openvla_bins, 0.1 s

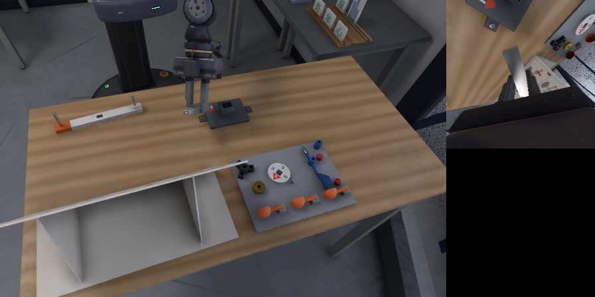R -68 -105 743, -7 95 30, 94 17 -30, 25. Base. Camera 665, 7 -57 -82

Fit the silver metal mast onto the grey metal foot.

142 122 130 118 117 125 0 128 128 128
